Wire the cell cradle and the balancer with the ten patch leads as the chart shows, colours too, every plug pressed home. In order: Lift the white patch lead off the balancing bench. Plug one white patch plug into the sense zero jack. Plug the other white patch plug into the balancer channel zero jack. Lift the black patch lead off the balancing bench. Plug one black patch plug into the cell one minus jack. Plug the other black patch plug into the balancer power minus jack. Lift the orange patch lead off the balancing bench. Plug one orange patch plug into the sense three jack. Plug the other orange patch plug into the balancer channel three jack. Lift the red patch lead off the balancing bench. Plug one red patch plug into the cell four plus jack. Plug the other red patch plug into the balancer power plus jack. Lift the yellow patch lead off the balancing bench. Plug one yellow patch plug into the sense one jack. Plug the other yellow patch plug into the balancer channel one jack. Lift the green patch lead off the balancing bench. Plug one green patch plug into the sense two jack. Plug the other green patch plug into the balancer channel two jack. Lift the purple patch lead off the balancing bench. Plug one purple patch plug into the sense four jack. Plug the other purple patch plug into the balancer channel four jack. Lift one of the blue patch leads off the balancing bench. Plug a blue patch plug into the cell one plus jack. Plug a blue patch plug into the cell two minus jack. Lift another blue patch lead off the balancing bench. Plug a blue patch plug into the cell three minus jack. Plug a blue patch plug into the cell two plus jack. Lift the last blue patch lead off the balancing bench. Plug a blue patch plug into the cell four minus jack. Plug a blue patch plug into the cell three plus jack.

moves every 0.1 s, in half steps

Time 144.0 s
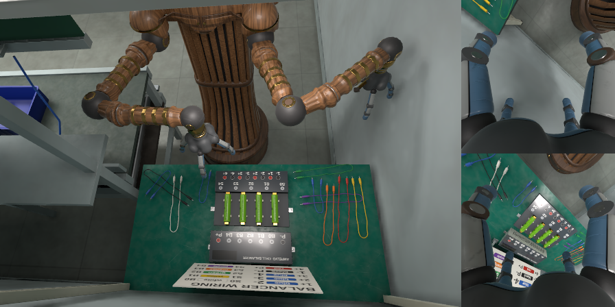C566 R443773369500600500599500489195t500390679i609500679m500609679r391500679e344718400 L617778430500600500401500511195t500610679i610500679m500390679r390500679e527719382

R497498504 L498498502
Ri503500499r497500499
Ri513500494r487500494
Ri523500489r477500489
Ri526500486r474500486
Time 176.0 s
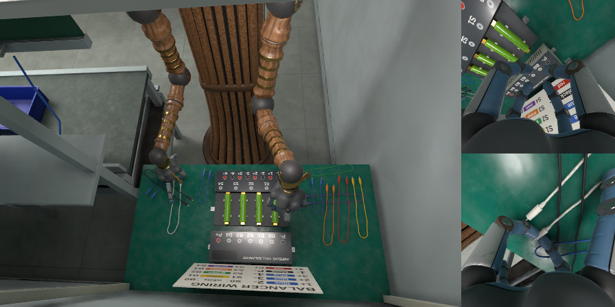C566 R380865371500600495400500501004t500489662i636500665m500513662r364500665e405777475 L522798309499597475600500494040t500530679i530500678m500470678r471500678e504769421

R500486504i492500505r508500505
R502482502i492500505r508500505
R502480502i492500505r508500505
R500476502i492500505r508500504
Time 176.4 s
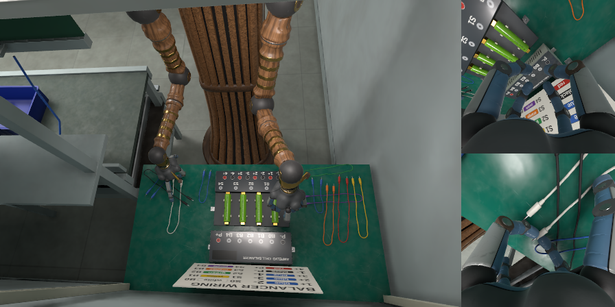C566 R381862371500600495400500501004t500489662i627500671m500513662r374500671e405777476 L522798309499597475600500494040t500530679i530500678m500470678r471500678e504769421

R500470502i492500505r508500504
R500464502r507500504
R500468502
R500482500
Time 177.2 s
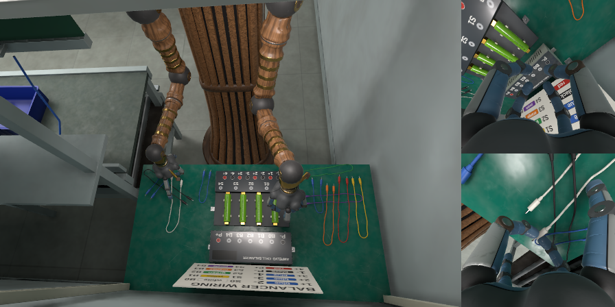C566 R380854371500600495400500501004t500489662i620500675m500513662r384500677e405777476 L522798309499597475600500494040t500530679i530500678m500470678r471500678e504769421

hold
hold
R504486498496494500500
R506472492492488498500 Lt500502500i502500500m500498500r498500500
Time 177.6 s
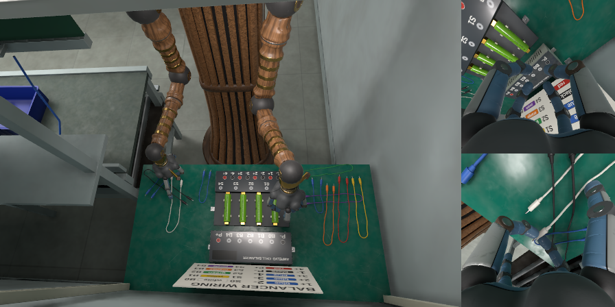C566 R381852371500600493400500498004t500489662i618500677m500513662r384500677e405777477 L522798309499597475600500494040t500530679i530500678m500470678r471500678e504769421

R507456488490480497500 L485502513498500502500t500508500i508500500m500492500r492500500
R511442481488472495500 L463506526498500506500t500510500i510500500m500490500r490500500
R513438477484470495500 L440510541497502512500
R513438475482470495500 L423512552497502514500
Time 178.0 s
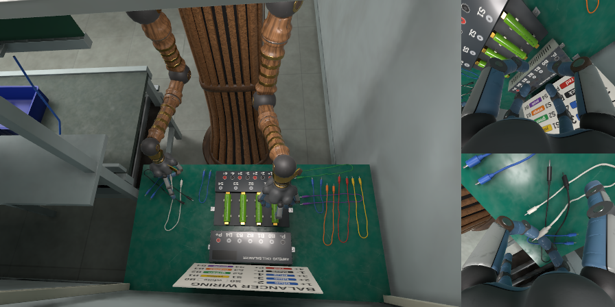C566 R383840365506598483403502477004t500489662i618500677m500513662r384500677e405776479 L512800316493596474600505494059t500539679i539500678m500461678r461500678e506772428

R515440471480470495500 L413514559497502516500
R518442465478472495500 L411516559495502518500
R520444461476474495500 L411518557495502518500
R520444461476474495500 L411518559497502518500
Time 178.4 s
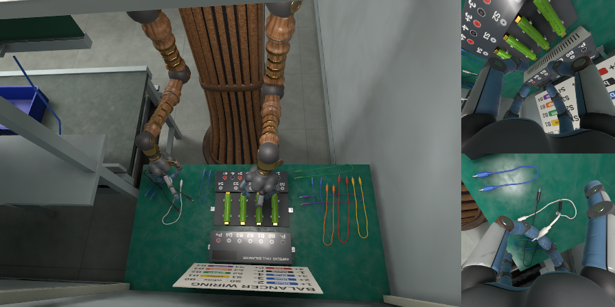C566 R388827357515594468410499456004t500489662i618500677m500513662r384500677e405776479 L491804328482594470598517492060t500540679i540500679m500460679r460500679e518776443

R520444459474474495500 L411516559497504518500
R520444459474474495500 L409516559495504518500
R520446461474476497500 L409516559495502518500
R520444459472478499500 L413516557497502518500
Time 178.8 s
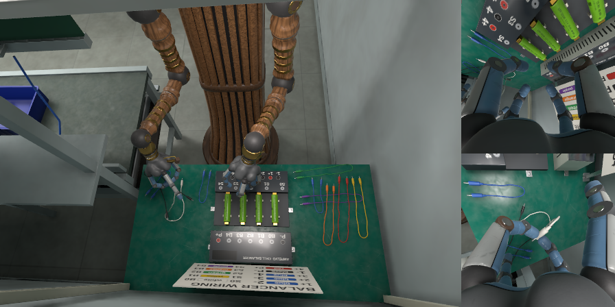C566 R392814347524586454420490440004t500489662i618500677m500513662r384500677e404777477 L471807341470590467595528490060t500540679i540500679m500460679r460500679e530777454

R520444459470478500500 L428512548497502516500e541498522
R520446461470478500500 L444510539497502512500e535496514
R520446461470478502500 L467506524498502508500
R522446459470478502500
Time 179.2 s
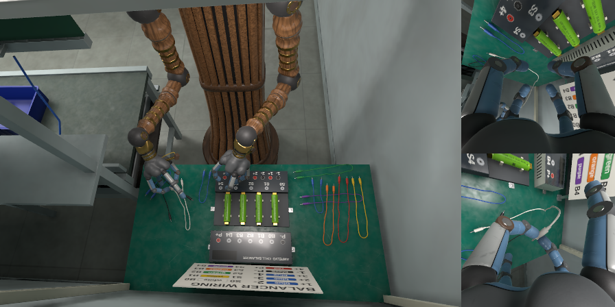C566 R397802336532574441432475431004t500489662i618500677m500513662r384500677e404777475 L460809348464587466593535489060t500540679i540500679m500460679r460500679e537776457

R522446459470480502500 L500500502
R520444459468482504500
R520444461468482506500
R522446463468482506500
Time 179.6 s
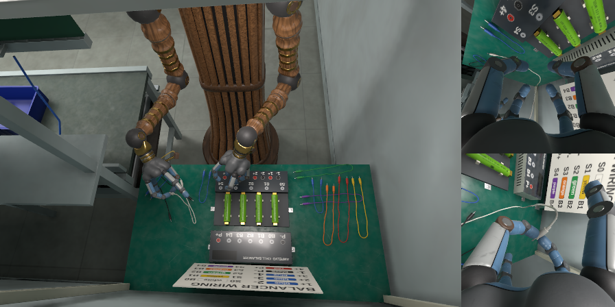C566 R402789326539560431444456430004t500489662i618500677m500513662r384500677e403777471 L460809347463587466593535489060t500540679i540500679m500460679r460500679e537776458

R520446463466484506500
R518446463466486506500
R516446467466486506500
R516446471466486506500
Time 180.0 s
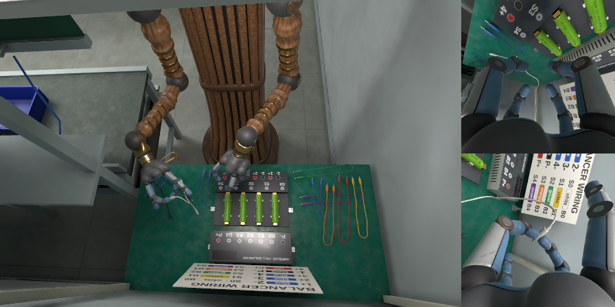C566 R406777318545544422455436438004t500489662i618500677m500513662r384500677e403777468 L460809347463587466593535489060t500540679i540500679m500460679r460500679e538776458

R513446475466488508500
R511446479464490508500
R509444485464492508500
R507444490466492508500
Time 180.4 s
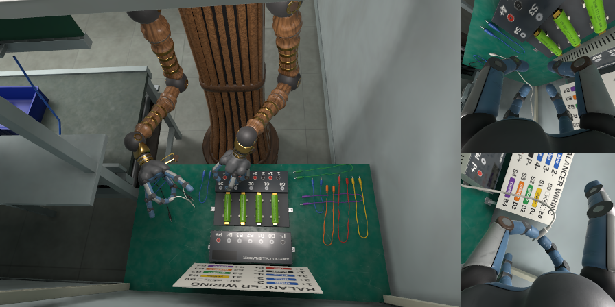C566 R408764313549526417464419454004t500489662i618500677m500513662r384500677e402777467 L460809347463587466593535489060t500540679i540500679m500460679r460500679e538776458

R505444490466492510500
R505442490467494512500
R506438492467494516500
R506434494467496518500
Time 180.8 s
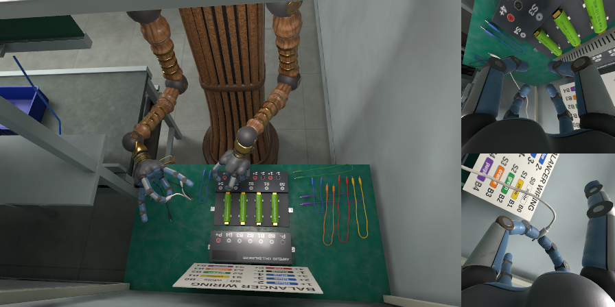C566 R409750310552510415477406474004t500489662i618500677m500513662r384500677e402777464 L460809347463587466593535489060t500540679i540500679m500460679r460500679e538776458

R506434496469496518500
R504434498473496519500
R504442498477498517500
R504456500483500513500
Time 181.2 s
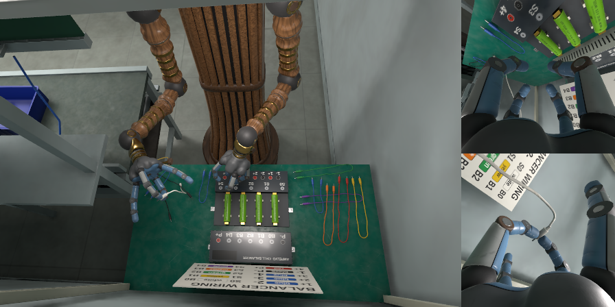C566 R410737309553502415491401492004t500489662i618500677m500513662r384500677e401777460 L460809347463587466593535489060t500540679i540500679m500460679r460500679e538776458

R502474500488500507500
hold
hold
hold
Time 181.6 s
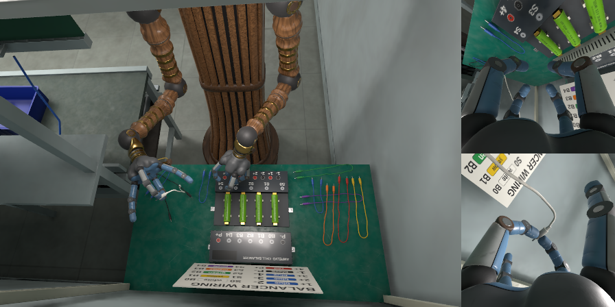C566 R410735308553500415492400496004t500489662i618500677m500513662r384500677e401777460 L460809347463587466593535489060t500540679i540500679m500460679r460500679e538776458

hold
hold
R502498504
hold
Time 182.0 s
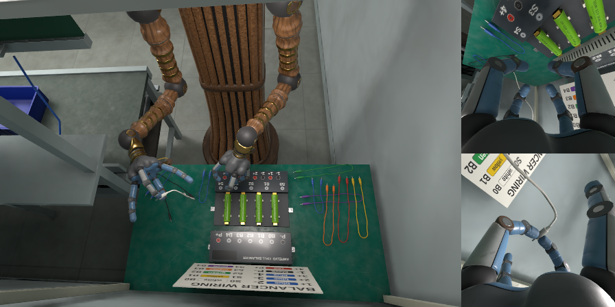C566 R410735309553499415492400496004t500489662i618500677m500513662r384500677e401777460 L460809347463587466593535489060t500540679i540500679m500460679r460500679e538776458

hold
hold
hold
hold
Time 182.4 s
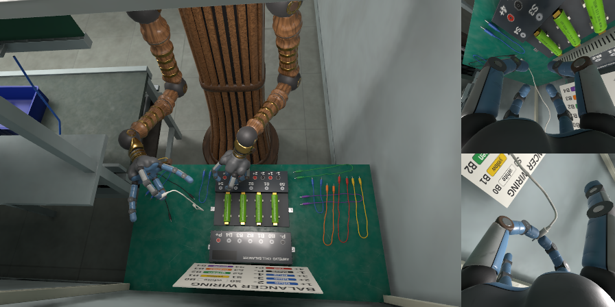C566 R410735309553499415492400496004t500489662i618500677m500513662r384500677e401777460 L460809347463587466593535489060t500540679i540500679m500460679r460500679e538776458

hold
hold
hold
hold
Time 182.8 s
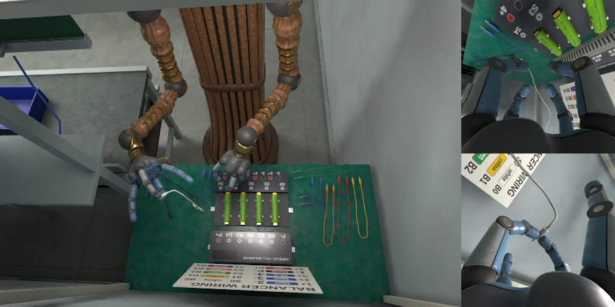C566 R410735309553499415492400496004t500489662i618500677m500513662r384500677e401777460 L460809347463587466593535489060t500540679i540500679m500460679r460500679e538776458

hold
hold
hold
hold
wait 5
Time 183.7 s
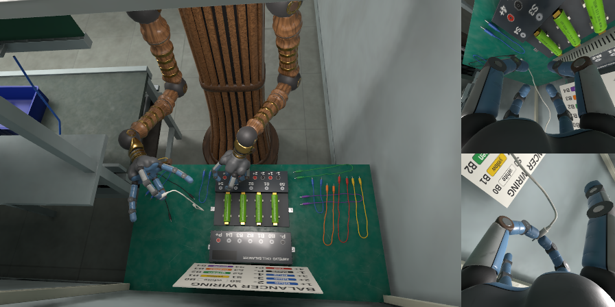C566 R410735309553499415492400496004t500489662i618500677m500513662r384500677e401777460 L460809347463587466593535489060t500540679i540500679m500460679r460500679e538776458

hold
R487494521
R472488540
R459484554
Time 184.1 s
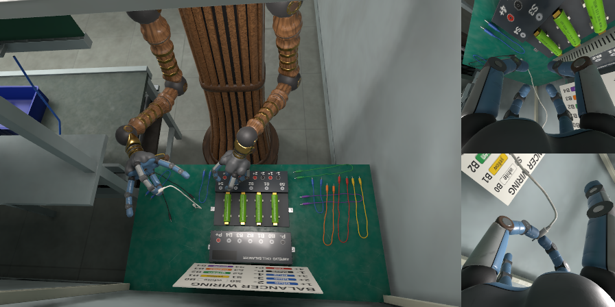C566 R406733314552500415492400496004t500489662i618500677m500513662r384500677e401777462 L460809347463587466593535489060t500540679i540500679m500460679r460500679e538776458

R453480563
R453480563
R457480556 L498500502
R472474538500498500500 L484502501
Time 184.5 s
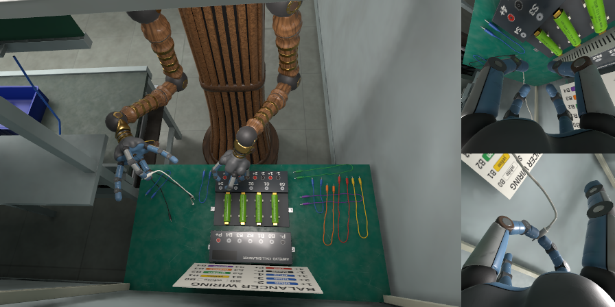C566 R396729327552500415493400496004t500489662i618500677m500513662r384500677e402777469 L460809348463587466593535489060t500540679i540500679m500460679r460500679e537776458

R485470521 L464506502
R494468508 L444510503
R498464504 L428512504
R500456502 L420514506
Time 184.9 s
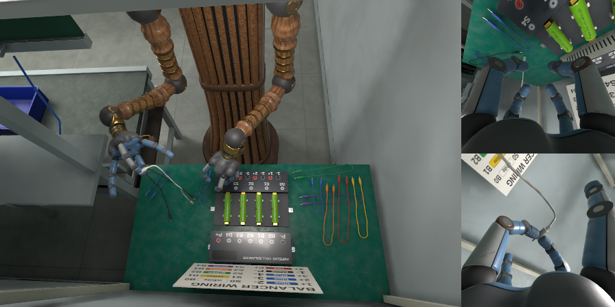C566 R395721328553500415492400495004t500489662i618500677m500513662r384500677e401777466 L446812348463587467593535489060t500540679i540500679m500460679r460500679e531777455

R502446502 L416514506
R502428504 L420514506
R502414504 L426514506
R502406502 L440510505
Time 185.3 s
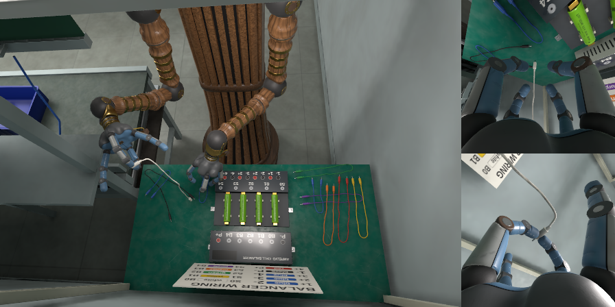C566 R395705329553500415492400495004t500489662i618500677m500513662r384500677e398777455 L428816349463587467593535489060t500540679i540500679m500460679r460500679e521777451

R504408502 L458506502
R504422502 L480502503
R504442504
R504466506
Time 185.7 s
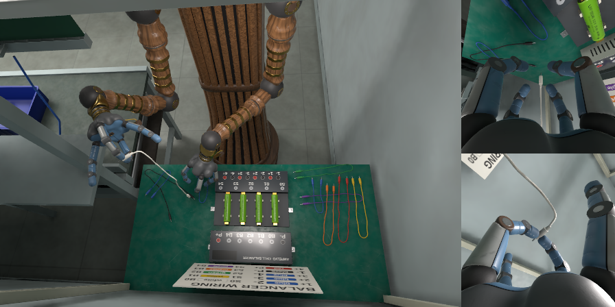C566 R394690328553500415493400495004t500489662i618500677m500513662r384500677e394774439 L424816349463587466593535489060t500540679i540500679m500460679r460500679e517777449

R504488504498500500500
hold
hold
hold
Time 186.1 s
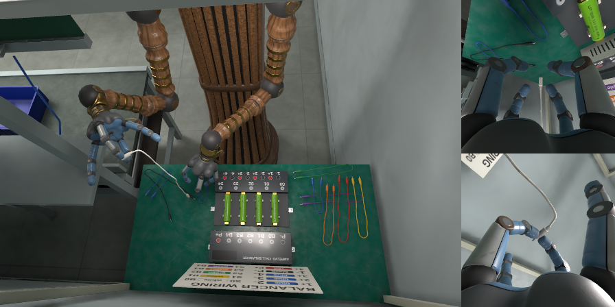C566 R394690329553500415493400496004t500489662i618500677m500513662r384500677e393774438 L424816349463587466593535489060t500540679i540500679m500460679r460500679e517777450

hold
hold
hold
hold
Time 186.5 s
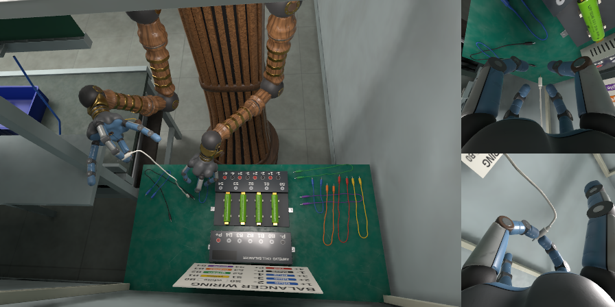C566 R395690328553500415493400496004t500489662i618500677m500513662r384500677e393774438 L424816349463587466593535489060t500540679i540500679m500460679r460500679e517777450

hold
hold
hold
hold
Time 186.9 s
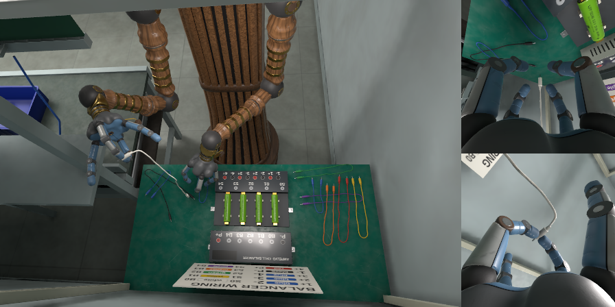C566 R394690328553500415492400496004t500489662i618500677m500513662r384500677e394774438 L424816349463587466593535489060t500540679i540500679m500460679r460500679e517777450

hold
hold
hold
hold
hold
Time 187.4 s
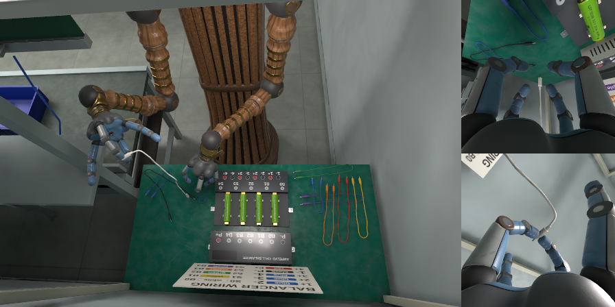C566 R395690328553500415492400496004t500489662i618500677m500513662r384500677e394774438 L424816349463587466593535489060t500540679i540500679m500460679r460500679e517777450

L500504496496500504500t500496500i496500500m500504500r504500500
L497512490490500509500t500493498i491500497m500509497r509500497
L495516486487502511500t500498500i499500500m500501500r501500500
L491516484485502513500t500497499i496500499m500504499r504500499
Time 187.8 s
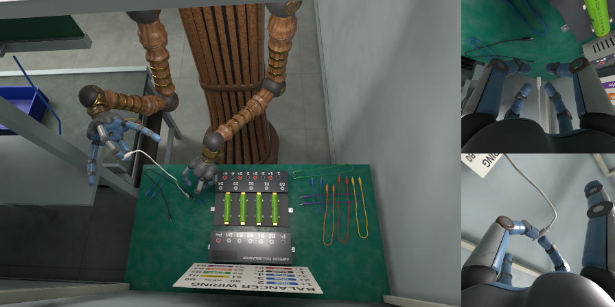C566 R395690328553500415493400496004t500489662i618500677m500513662r384500677e394774438 L422819346458582461591540485051t500535678i535500677m500465677r465500677e520777451

L485512481489500511500t500490496i486500495m500514495r514500495
L481506479492500506500t500499500i499500500m500501500r501500500
L487500487t500494498i492500497m500508497r508500497
L498500498t500507503i509500504m500492504r491500504
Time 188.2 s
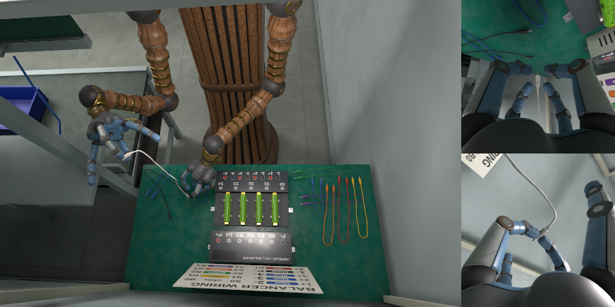C566 R394690328553500415492400496004t500489662i618500677m500513662r384500677e394774438 L419821342455578457589543483038t500530676i528500675m500472675r472500675e519777450

Lt500505502
Li507500503
hold
hold
Lm500499500
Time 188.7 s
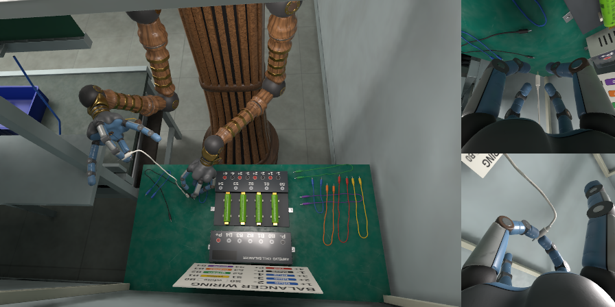C566 R395690328553500415492400496004t500489662i618500677m500513662r384500677e394774438 L419820342455578457589543483051t500536679i535500679m500465679r464500679e519777450

hold
hold
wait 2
L492498492t500499500m500501500r501500500
L479498483t500497500i498500500m500503500r503500500
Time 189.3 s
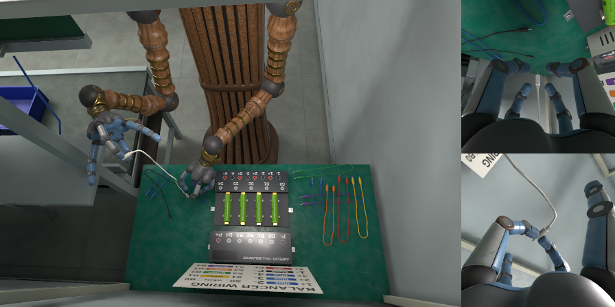C566 R395690329553500415493400496004t500489662i618500677m500513662r384500677e393774438 L417820341454578457589543483051t500535679i535500679m500465679r465500679e518777450

L475498479502498500500t500495500i496500500m500505500r505500500
L479498481t500495500i496500500m500505500r505500500
L481496483t500499500i499500500m500501500r502500500
L487498487t500496498i494500497m500506497r507500497
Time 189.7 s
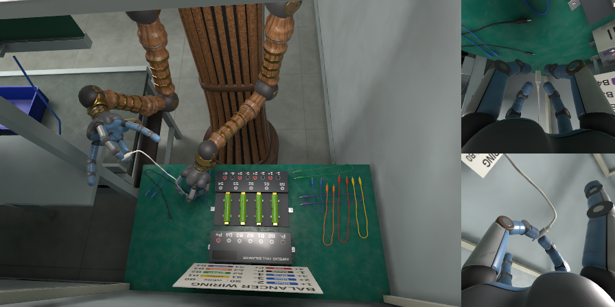C566 R394690328553500415492400496004t500489662i618500677m500513662r384500677e394774438 L412820336455578457589543484042t500531679i532500679m500469679r469500679e511776446

L494498494t500499500i498500500m500501500r501500500
Ri499500500m498481486 Lt500497499i497500499m500504499r504500499
Lt500494498i492500497m500508497r508500497
Lt500499501i500500501m500500501r500500501
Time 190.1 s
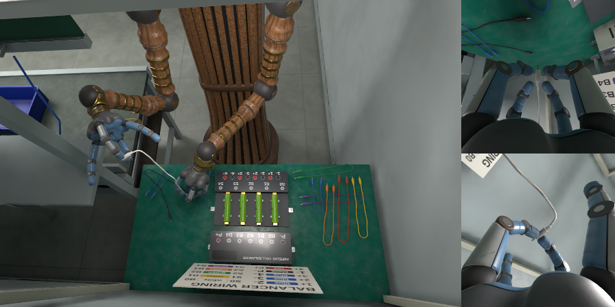C566 R395690328553500415493400496004t500489662i617500677m499513662r384500677e394774438 L411820335455578457589543485030t500525677i525500676m500476676r476500676e509776446

Ri499500500m499481485 L502498502t500498502i499500502m500501502r502500502
Lt500499502i501500503m500500503
Lt500496500i497500501m500504501r504500501
Lt500494500i495500500m500506500r506500500
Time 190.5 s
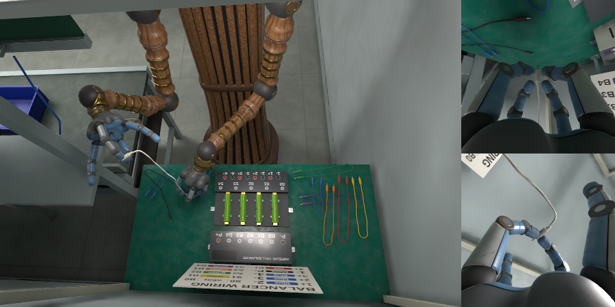C566 R394690328553500415492400496004t500489662i616500677m499513662r384500677e394774438 L411820335455578457589543485028t500523679i526500679m500476679r477500679e509776446

Lt500495500i494500500m500506500r506500500
Lt500495500i494500500m500506500r506500500
Lt500494500i494500500m500506500r506500500
Li494500499m500507499r507500499
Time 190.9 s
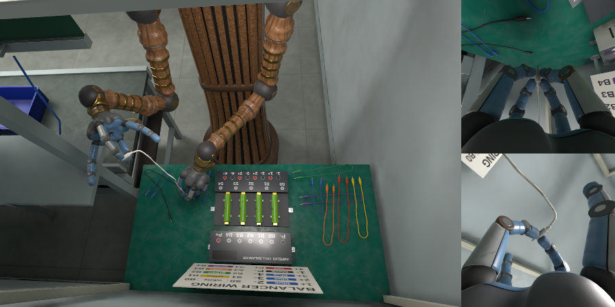C566 R395690328553500415492400496004t500489662i616500677m499513662r384500677e394774438 L411820335455578457589543485014t500516679i519500679m500483680r483500680e510776446

Lt500495500i494500500m500507499r507500499
Lt500494500i494500500m500502499r504500499
Lt500497498i497500498m500504498r504500498
Lt500493495i490500493m500511493r511500493
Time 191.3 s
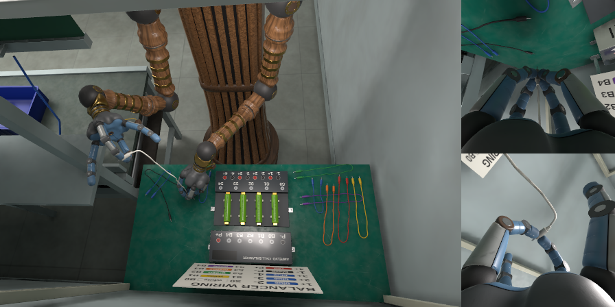C566 R394690328553500415492400496004t500489662i616500677m499513662r384500677e394774438 L411820335455578457589543485010t500514680i516500680m500485680r486500680e509776446

Lt500490493i485501490m500518490r517500490
Lt500492495i488500493m499514492r513499493
Lm499513493r511499493
Li488500493
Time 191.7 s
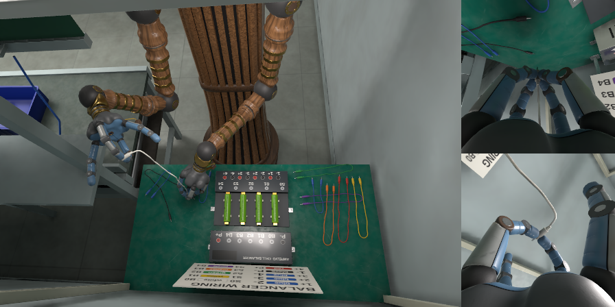C566 R394690328553500415492400496004t500489662i616500677m499513662r384500677e394774438 L411820335455578457589543485007t500513679i515500678m501486678r488501678e509776446

hold
hold
L502486502
L502476502t500489494i484500491m499516491r515499492
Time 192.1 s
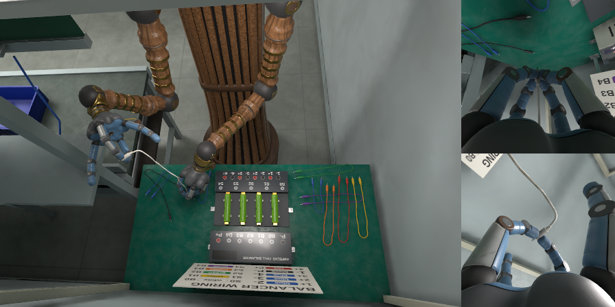C566 R395690328553500415492400496004t500489662i616500677m499513662r384500677e394774438 L411819335455578457589543484007t500513678i515500678m501487678r488501678e509776446

L502484502i483500490m499517490r516499491
Lt500488493
L502498502
Rt500511491m500481485
hold
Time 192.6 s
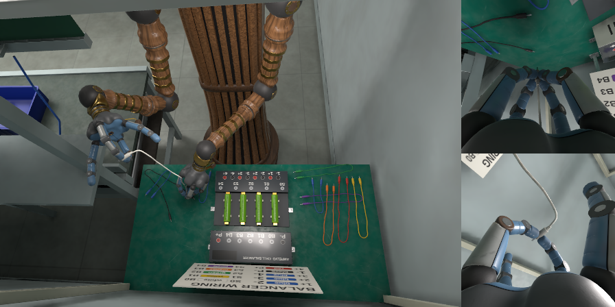C566 R395690328553500415492400496004t500489662i616500677m499513662r384500677e394774438 L411818335455578457589543485007t500513678i515500678m501487678r488501678e509776446

hold
hold
R518514497504496500500 L526496505502498500500
R535532488508492500500 L552496507504492498500
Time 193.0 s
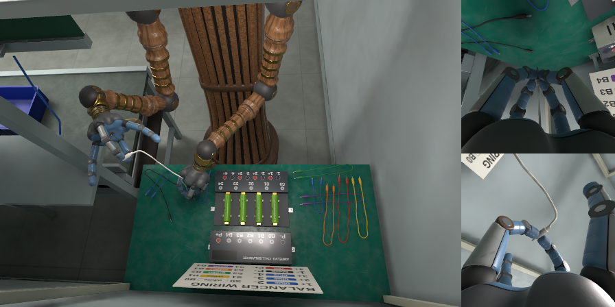C566 R396691328554501416492400494004t500489662i616500677m500513662r384500677e394774439 L413817336455579457589543485007t500513678i515500678m501487678r488501678e510776446

R553548483512488499500 L579498510506488496500t500488493i482500489m499518489r517498490
R563562479514484497500 L595496511508486496500t500486491i479500487m499521487r519498488
R569568478516484497500 L603496513510486495500t500485491i478500486m499522487r520498488
R569570478516484497500 L603496513510484495500t500484490i476500484m499524485r522498486
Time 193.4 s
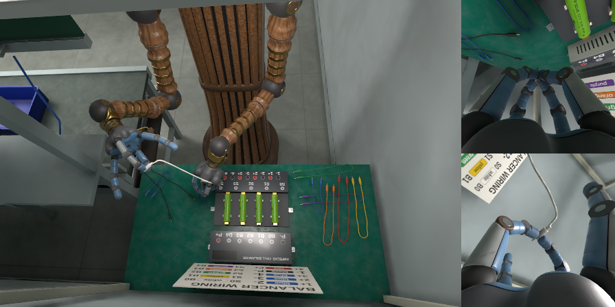C566 R409705323563508423492402483004t500489662i616500677m500513662r384500677e397775442 L433817338462582458592540497006t500513678i515500678m501487678r488500678e521777450

R569572480518482497500 L603496513508484496500
R569570480518480499500 L603496515510484495500e549500517
R569570482518480499500 L605498514510484493500
R569572484518480497500 L603498513510484493500
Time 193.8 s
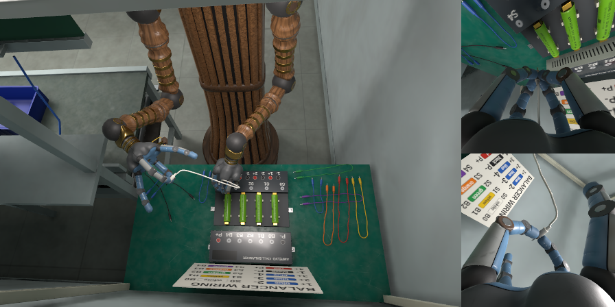C566 R425721318574516434493405470004t500489662i616500677m500513662r384500677e399775442 L457816340471586459592536511006t500513678i514500678m501487678r488500678e533777455

R571572486520480497500 L605496512510484495500
R569570486520480499500 L605496512510484495500
R569570488520480499500 L603496513510484493500
R570572490520478497500 L603498513510484493500e529496514
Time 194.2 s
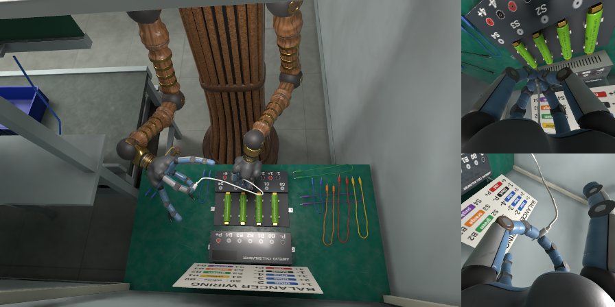C566 R441738315584522450497411455004t500489662i616500677m500513662r384500677e400774439 L480816343479590462591532525006t500513678i514500678m501487678r488500678e541776460

R568572490522478497500 L605498512510484493500
R570572492522478497500 L603496513510484493500i477500485m499524484r523500484
R570572494524476497500 L603496513510484493500
R568572494524474499500 L601498513510484495500
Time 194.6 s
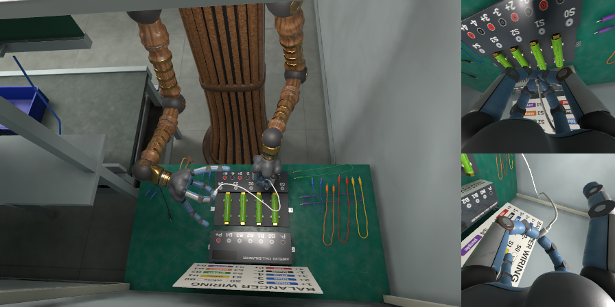C566 R457755313592526471503420440004t500489662i616500677m500513662r384500677e402772432 L504815345487593467589526539006t500513678i515500678m501487678r489501678e546775464

R564570495524474499500 L599508513508484496500
R562566495524474497500 L591520511508486494500e515496509
R558562497524476497500 L567542508506490496500
R556560497524476499500 L540562506504494498500
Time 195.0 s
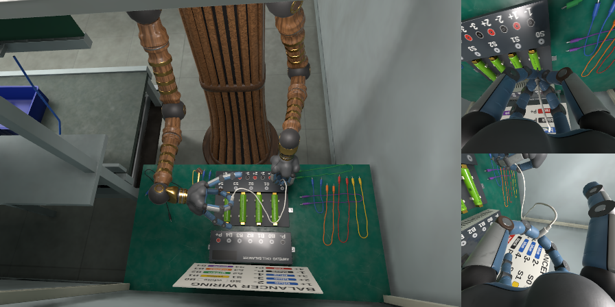C566 R472771312597526495514432428004t500489662i616500677m499513662r384500677e404768419 L524821347493595471585521549006t500513678i515500678m501487678r489501678e550774468

R550556495524474499500 L518574505502496498500
R544550494522476497500 L504576504
R532538496518482499500 L500566504
R522526499512486501500m501481484 L498552504
